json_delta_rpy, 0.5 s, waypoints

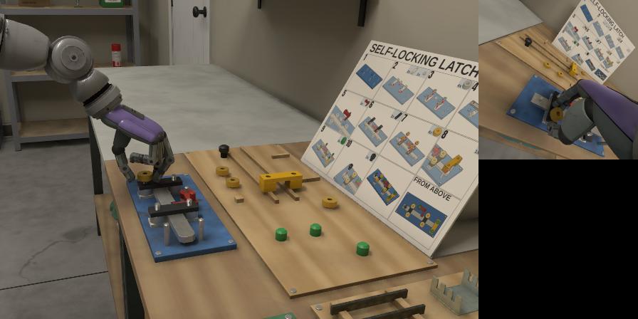R 256 549 46, 0 -2 -100, 57 82 -2, 29, tips 15 26 122, 24 70 123, 7 70 122, -9 32 78, -18 32 71. Base. Camera 920 86 376, -64 68 -35, 72 69 3

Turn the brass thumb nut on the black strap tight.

{"arm": {"position": {"x": 1.9, "y": 0.8, "z": 1.0}, "rotation": {"roll": 0.8, "pitch": -0.1, "yaw": 54.3}, "thumb": {"thumb_x": -0.2, "thumb_y": -0.1, "thumb_z": 0.0}, "index": {"index_x": 0.0, "index_y": -0.5, "index_z": -0.5}, "middle": {"middle_x": 0.0, "middle_y": 0.1, "middle_z": 0.0}, "ring": {"ring_x": -0.2, "ring_y": -0.3, "ring_z": -1.0}, "little": {"little_x": 0.7, "little_y": 0.4, "little_z": -0.3}}}
